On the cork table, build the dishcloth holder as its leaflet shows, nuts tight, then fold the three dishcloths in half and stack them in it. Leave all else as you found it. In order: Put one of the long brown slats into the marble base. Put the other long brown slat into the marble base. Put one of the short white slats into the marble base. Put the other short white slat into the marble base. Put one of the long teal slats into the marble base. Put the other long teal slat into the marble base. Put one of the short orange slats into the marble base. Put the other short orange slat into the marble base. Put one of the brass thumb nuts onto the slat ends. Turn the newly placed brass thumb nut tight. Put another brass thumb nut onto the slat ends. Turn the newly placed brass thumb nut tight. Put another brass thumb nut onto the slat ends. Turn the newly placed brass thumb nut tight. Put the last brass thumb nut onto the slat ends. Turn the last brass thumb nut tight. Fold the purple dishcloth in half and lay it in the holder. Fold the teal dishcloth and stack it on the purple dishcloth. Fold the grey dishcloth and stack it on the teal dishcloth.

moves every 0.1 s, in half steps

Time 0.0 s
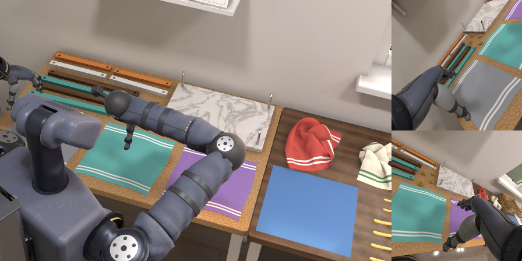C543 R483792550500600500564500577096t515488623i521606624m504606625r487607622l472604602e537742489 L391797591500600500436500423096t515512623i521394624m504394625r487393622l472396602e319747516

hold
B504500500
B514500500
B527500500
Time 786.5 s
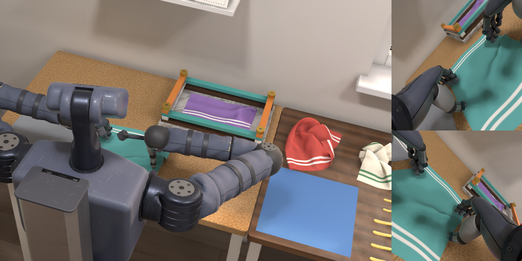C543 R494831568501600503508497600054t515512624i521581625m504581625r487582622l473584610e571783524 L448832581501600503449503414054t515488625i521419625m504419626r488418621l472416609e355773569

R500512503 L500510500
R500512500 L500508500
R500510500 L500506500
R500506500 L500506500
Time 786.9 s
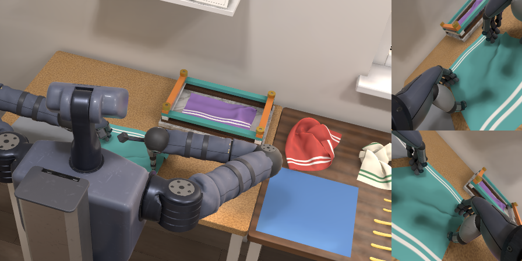C543 R494834568501600503508497600054t515512624i521581625m504581625r487582622l473584610e571785524 L448834581501600503449503414054t515488625i521419625m504419626r488418621l472416609e355774569

R498504499
hold
R501502498 L500500500
hold
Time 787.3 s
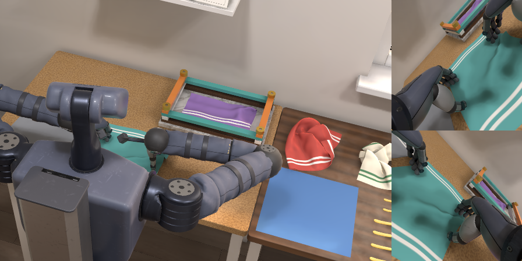C543 R494834568501600503508497600054t515512624i521581625m504581625r487582622l473584610e571785524 L448834581501600503449503414054t515488625i521419625m504419626r488418621l472416609e355774569

hold
hold
R500502500 L500504500
R500506500 L500506500
R500506500 L500508500
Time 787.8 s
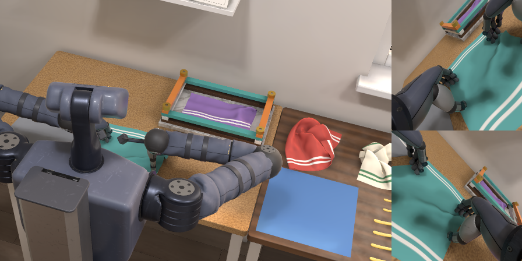C543 R494835568501600503508497600054t515512624i521581625m504581625r487582622l473584610e571785524 L448835581501600503449503414054t515488625i521419625m504419626r488418621l472416609e355775569

R500506500 L500508500
R499506502 L500510500
hold
R500508500t501500500 L499508502t501500500
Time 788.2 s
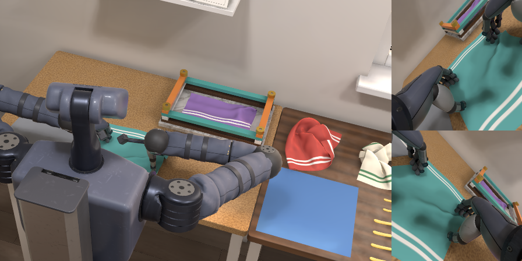C543 R494835568501600502508497600054t514512624i521581625m504581625r487582622l473584610e571786524 L448835581501600503449503414053t514488624i521419625m504419626r488418621l472416609e355775569

hold
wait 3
R502506504t501505500i500495500m500495500r500495500l500497500 L500508503t501495500i500505500m500506500r500505500l500504500
R502506507 L501508506
R503506510i500495500m500495500r500495500l500497500 L501508508i500505500m500506500r500505500l500504500
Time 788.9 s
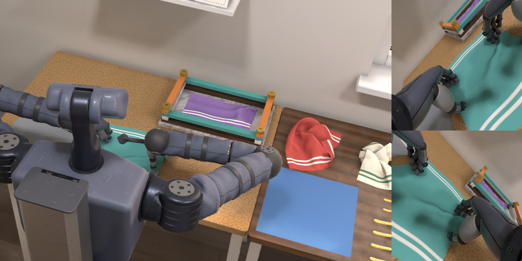C543 R494835568501600502508498600051t514512624i521578625m504577625r488578622l473581610e571786524 L448835581501600503449503414050t514488624i521422625m504423626r488422621l472419609e355775569

R504506511t501501500i500495500m500495500r500495500l500497500 L503508510503500500500t501499500i500505500m500506500r500505500l500504500
R504506511t501501500i500495500m500495500r500494500l500497500 L501508511t500499500i500505500m500506500r500505500l500504500
R504506511i500495500m500495500r500494500l500497500 L501508511t500498500i500505500m500506500r500505500l500504500
R504506511t500503500i500495500m500495500r500494500l500497500 L501508511t500498500i500505500m500506500r500505500l500504500
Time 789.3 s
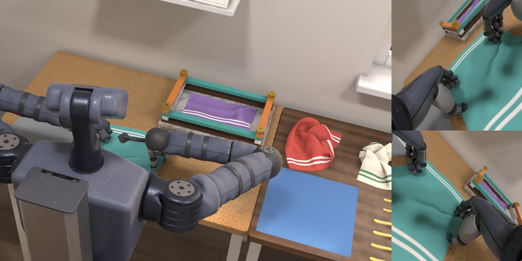C543 R494835569500600502508498600050t515507624i521572625m504572625r488572622l473578610e571785524 L449835583501600503449503414048t516493624i521428625m504430626r488427621l472424609e356775569

R504506511t500503500i500495500m500495500r500494500l500497500 L503508510i500505500m500506500r500505500l500504500
R504506511i500495500m500495500r500494500l500497500 L501508511t499497500i500505500m500506500r500505500l500504500
R504506511t499504500i500495500m500495500r500494500l500497500 L501506511i500505500m500506499r500505500l500505500
R504506511i500495500m500495500r500494500l500497500 L501506511t499496501i500505500m500506500r500505500l500505500
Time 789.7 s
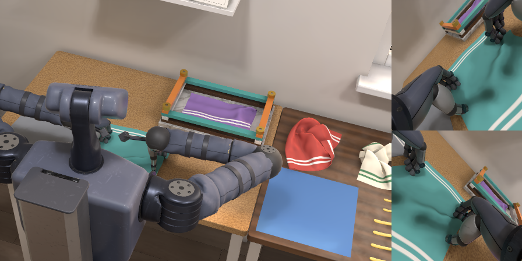C543 R494835571500600502508498600047t516504624i521566626m504566625r488565622l473574610e571785524 L449835584501600503449503414046t516497624i521434626m504437626r488434622l472429609e356775570

R504506511t499505500i500495500m500495500r500494500l500497500 L503506510i500506500m500506500r500505500l500505500
R504506511i500494500m500495500r500494500l500496500 L501506511t498495500i500506500m500505500r500505500l500506500
R504506511i500494500m500495500r500494499l500496500 L501506511t498497500i500506500m500506500r500505500l500506500
R504506511t499505500i500494500m500495500r500494499l500496500 L501506511i500506500m500506500r500505500l500506500
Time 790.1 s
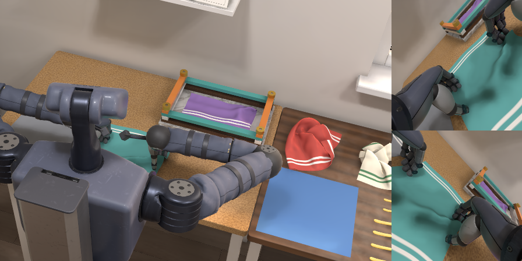C543 R495835572500600502508498600041t515504624i521560626m504560625r488557622l473570610e571785524 L450835585501600503449503414041t517499624i521441626m504444626r488440622l472436609e356775570

R505506509i500494499m500495500r500494500l500495500 L501506511i500506500m500505500r500505500l500506500
R505506509i500494499m500495500l500495500 L501506511i500506499m500506499r500505500l501506500
R505506509i500494500m500495500r500495500l500495500 L503506510i500506499m500506499r500505500l501506500
Rm500495500r500495500l500494500 Li500506499r500505500l500506500
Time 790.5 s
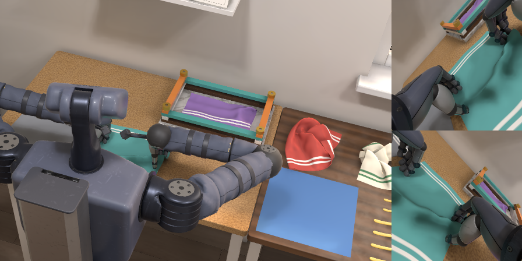C543 R495835574500600502508498600035t516504624i521553625m504554625r488551622l472564610e571785524 L450835586501600503449503414035t516500624i521448625m504451625r488446622l473443610e357775570

Ri500495499m500495500l500494500 L501506506t499497500m500503500r500505500l500506500
Ri500495499m500495500l500494500 Lm500499500r500506500l500506500
R503506502t500514500m500498499l500491500 Lt499483500i499504498m500502499
Rt501527497i499490496m500495497l500490499 L499506504t500469498i499510495m501505497
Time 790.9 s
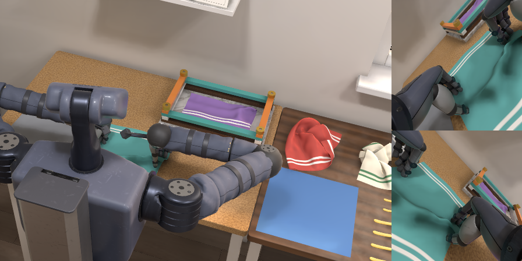C543 R495835574501600503508497600027t515507624i521547625m504550626r488547622l472556610e571785524 L450835587501600503449503414032t516500624i521453624m504453625r488452622l472450610e357775570

Rt503540492i498484492m501491495 Lt501458494i498515492m501509495
Rt503543489i498485492m501489495 Lt502458491i498514493
Rt503529490m501492497l501499500 Lt502470491m500504498
Rt503529490 Lt502473491
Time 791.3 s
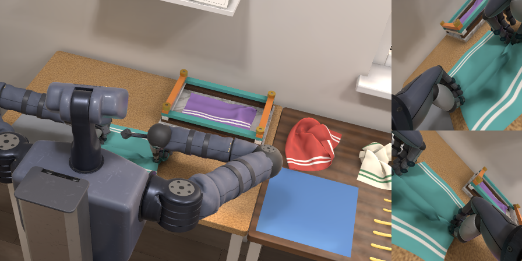C543 R496835574501600503508497600000t515527623i520542622m504542622r488547622l472549609e571785524 L450835587501600503449503414000t516476623i520462620m505461620r488453622l472451610e357775570

Rt503529490 Lt502472491
Rt503529489
Rt503530489 Lt502472491
R499504502 Lt502472490
R499500502 L500500503
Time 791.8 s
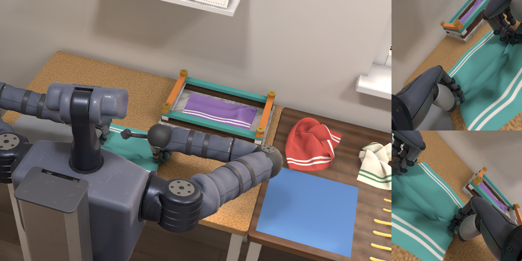C543 R496836574501600503508497600000t515529623i520543623m504543623r488547622l473549609e571785524 L450835587501600504449504414000t516475623i520462621m505461621r488453622l472451610e357775570

R499494502 L500494503
R499486502 L502486501t502472490
R498478499 L501478498
R498470496 L500470497
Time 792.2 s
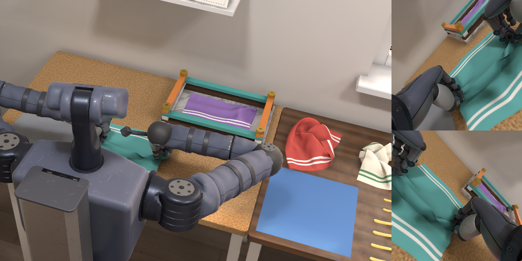C543 R495833574501600503508497600000t515530623i520544623m503543623r488547622l473549609e571783524 L450833587501600504449504414000t516474623i520461621m505460621r488453622l472451610e356774570

R498466496 L500466497
R498466499 L501468498
R498468499 L500468500e499478502
R498468499e500488503 L500466500e498476499
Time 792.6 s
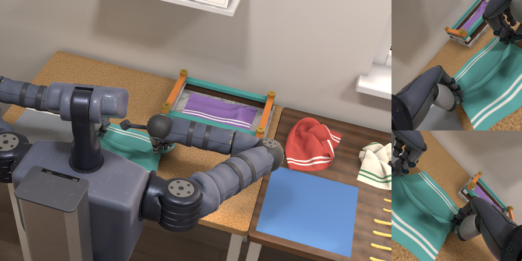C543 R495825574501600503508497600000t515530623i520544623m503543623r488547622l473549609e571779525 L450826587501600504449504414000t516473623i520461621m505460621r488453622l472451610e356770570

R500466497e500482503 L500466500
R500466497 L501466498
R498466499 L501468498
R498466499 L500466500
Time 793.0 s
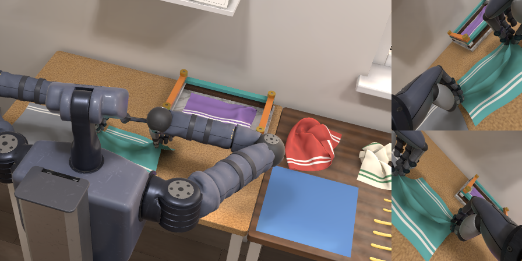C543 R495818573501600503508497600000t515530623i520544623m503543623r488547622l473549609e571775526 L450818587501600504449504414000t516473623i520461621m505460621r488453622l472451610e356766570

R501468498 L500466500
R501468498 L502468501
R501466498 L504468501
R504468501 L506468502
